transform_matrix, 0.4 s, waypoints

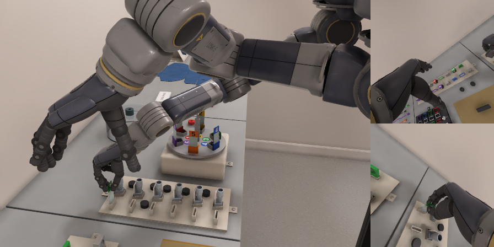R 620 47 75, 6 0 -100, 100 -5 6, 1, tips 15 37 124, 24 54 125, 6 53 125, -10 40 66, -21 40 59. L 497 344 359, 0 0 -100, -100 0 0, 96, tips 15 12 123, 21 -106 124, 4 -106 125, -13 -107 122, -28 -104 102. Base. Camera 302 710 612, 16 -88 -44, -98 -18 1
right matrix: 0.049 0.997 0.057 0.620 0.999 -0.049 -0.001 0.047 0.002 0.057 -0.998 0.075; gripper: 0.001; thumb: 0.015 0.037 0.124; index: 0.024 0.054 0.125; middle: 0.006 0.053 0.125; ring: -0.010 0.040 0.066; little: -0.021 0.040 0.059
left matrix: 0.000 -1.000 -0.002 0.497 -1.000 0.000 0.001 0.344 -0.001 0.002 -1.000 0.359; gripper: 0.096; thumb: 0.015 0.012 0.123; index: 0.021 -0.106 0.124; middle: 0.004 -0.106 0.125; ring: -0.013 -0.107 0.122; little: -0.028 -0.104 0.102
base: 0.000 0.000 0.000

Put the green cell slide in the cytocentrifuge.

right matrix: 0.048 0.997 0.056 0.620 0.999 -0.048 -0.001 0.047 0.002 0.056 -0.998 0.081; gripper: 0.000; thumb: 0.016 0.047 0.121; index: 0.023 0.050 0.124; middle: 0.006 0.049 0.123; ring: -0.010 0.040 0.064; little: -0.021 0.040 0.057
left matrix: 0.000 -1.000 -0.001 0.498 -1.000 0.000 0.001 0.345 -0.001 0.001 -1.000 0.358
